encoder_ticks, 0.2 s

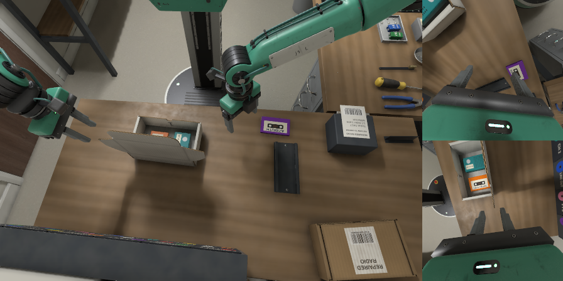R joints 108 45 -110 94 -64 70 -44, 629 -201 212, 0 31 -95, 100 -5 -2, 35. L joints 109 42 -121 120 84 -73 124, 511 209 114, 12 13 -98, -73 68 -1, 90. Torso joints 629. Base. Camera 857 179 752, -38 -9 -92, -10 99 -5
3280,2555,799,3115,1315,2841,1547,35,3291,2527,671,3417,3007,1219,3459,90,629,0,0,2048

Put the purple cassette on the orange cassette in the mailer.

3280,2555,799,3114,1315,2841,1547,35,3296,2572,661,3430,3004,1197,3528,90,629,0,0,2048
